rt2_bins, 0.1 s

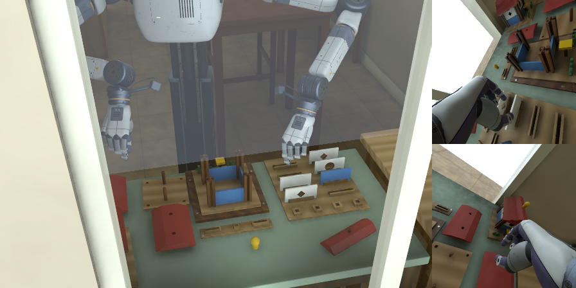R 548 -108 200, 0 0 -100, 100 0 0, 11, tips 15 28 125, 15 65 125, 6 43 74, -10 40 66, -21 39 59. L 443 366 109, 1 3 -100, -87 48 1, 17, tips 15 -24 124, 15 -69 125, 7 -43 74, -10 -40 66, -21 -39 60. Base. Camera 1729 257 1066, -81 -8 -57, -6 100 -4

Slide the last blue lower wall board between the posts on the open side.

0 128 128 128 128 128 128 226 128 128 128 128 128 128 128 128 128 128 128 128 128 128 128 127 137 127 127 128 142 210 128 128 128 128 128 128 128 128 128 128 128 128 128 128 128 128 128 128
